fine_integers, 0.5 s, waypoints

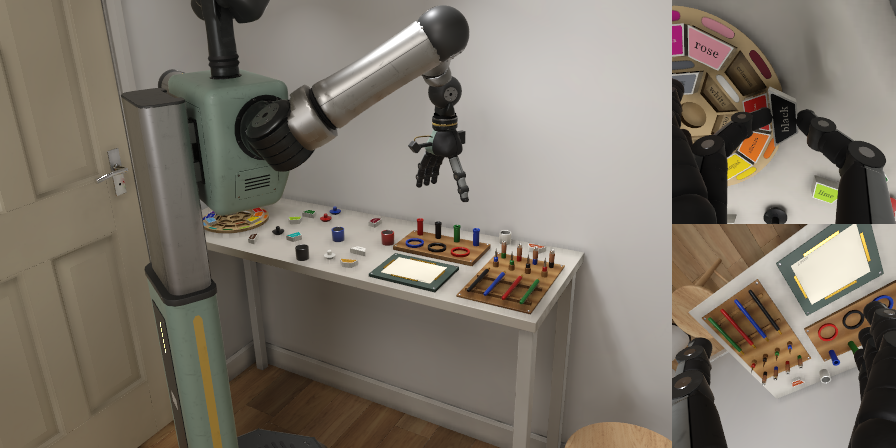R 522 -155 274, 0 0 -100, 0 100 0, 126, tips 0 -75 145, 23 74 147, 0 74 147, -23 74 147. L 352 633 69, 1 21 -98, 98 -20 -3, 19, tips 0 20 145, 23 -87 141, 0 -17 147, -23 -91 138. Base. Camera -399 -1347 797, 43 82 -38, 88 -48 -6
52233,-15486,27407,-13,31394,35,12610,0,-7531,14509,2303,7367,14672,0,7367,14672,-2303,7367,14672,35247,63306,6948,-23119,-18809,-2142,1905,0,1974,14473,2303,-8660,14068,0,-1701,14657,-2303,-9131,13845,0,0,0

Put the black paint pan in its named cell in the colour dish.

52172,-15530,27432,-9,31393,38,12610,0,-7528,14510,2303,7360,14675,0,7360,14675,-2303,7360,14675,21759,65283,5323,-27398,-12466,-2710,410,0,1488,14313,2303,-8189,14287,0,-852,14390,-2303,-9162,13845,-1,-7,-4
